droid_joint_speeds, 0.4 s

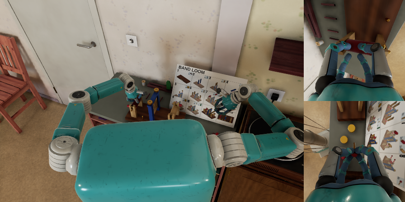R joints 15 67 -13 105 93 -72 91, 428 -365 191, 23 52 -82, 40 -82 -41, 9, tips 0 -9 121, 10 0 121, 0 13 122, -12 0 122. L joints 76 24 -79 57 -105 61 -106, 614 89 131, 29 -12 -95, -89 -39 -22, 27, tips 0 21 123, 20 0 123, 0 -20 123, -20 0 122. Torso joints 516. Base. Camera -373 -67 1125, 69 4 -72, -2 -100 -8

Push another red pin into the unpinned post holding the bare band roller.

[0.00, -0.74, 0.09, -0.40, 0.34, 0.38, -0.66, 1.00, -0.003, -0.001, 0.000, -0.001, 0.003, 0.002, -0.003, 0.000, -0.003, 0.000, 0.003, -0.003, 0.00, -0.01, 0.00, -0.01, 0.00, 0.00, -0.01, 0.79, 0.000, 0.000, 0.000, 0.000, 0.000, 0.000, 0.000, 0.000, 0.000, 0.000, 0.000, 0.003, 0.000, 0.000, 0.000, 0.000]
